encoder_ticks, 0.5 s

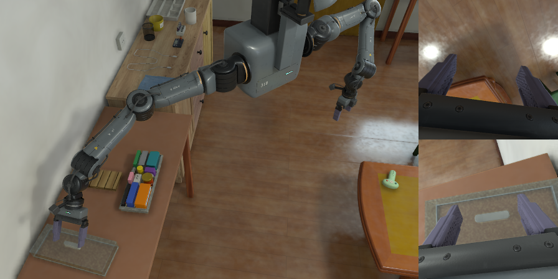R joints 94 103 -117 40 -28 21 -87, 188 -1006 773, 46 -51 -73, -74 -67 0, 87. L joints 63 97 -105 137 -56 -26 129, 187 398 628, 0 0 -100, -14 99 0, 94. Torso joints 459. Base. Camera 988 -910 1974, -57 35 -74, 55 84 -2
3113,3221,716,2505,1726,2284,1063,87,2763,3154,856,3605,1407,1748,3518,94,459,0,0,2048

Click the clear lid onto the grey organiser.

3167,3209,588,2494,1798,2299,1125,87,2763,3153,855,3605,1408,1747,3518,94,459,0,0,2048
